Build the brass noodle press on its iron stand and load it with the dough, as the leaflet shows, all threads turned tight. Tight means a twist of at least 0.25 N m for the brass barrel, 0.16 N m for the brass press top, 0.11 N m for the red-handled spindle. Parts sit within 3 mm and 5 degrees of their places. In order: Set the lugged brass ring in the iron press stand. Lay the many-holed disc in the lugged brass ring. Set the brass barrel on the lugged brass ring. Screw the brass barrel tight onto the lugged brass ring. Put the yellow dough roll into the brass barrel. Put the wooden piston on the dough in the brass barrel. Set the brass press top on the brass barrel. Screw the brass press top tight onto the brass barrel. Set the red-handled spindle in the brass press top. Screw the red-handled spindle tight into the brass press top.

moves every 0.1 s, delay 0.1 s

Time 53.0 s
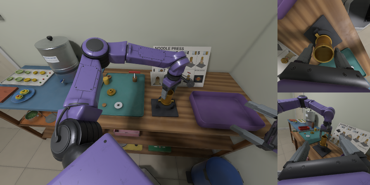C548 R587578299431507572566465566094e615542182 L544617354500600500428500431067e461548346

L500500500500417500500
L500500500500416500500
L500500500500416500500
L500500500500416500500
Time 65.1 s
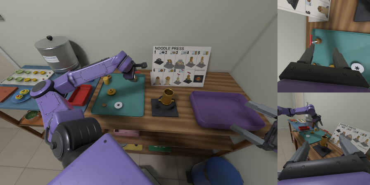C548 R587578299431507572566465566094e615542182 L492607386520580557497558419058e406581326

L445509529505448476500e488522478
L445510529505449475500
L445510529506449475500
L444510529506449474500
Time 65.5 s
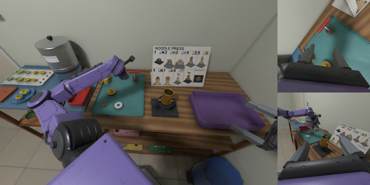C548 R587578299431507572566465566094e615542182 L475609395506573568554555436058e402590319

L444511528507449474500
L444511527507449474500
L444512526506449474500
L444511526506449474500
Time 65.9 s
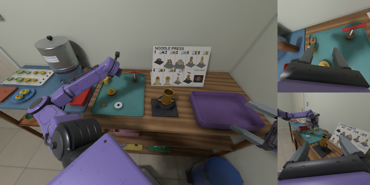C548 R587578299431507572566465566094e615542182 L458612404488569571591537479058e401595315

L445513525506450475500
L449515523506453476500
L455520520506458479500e508509506
L468524514504470485500
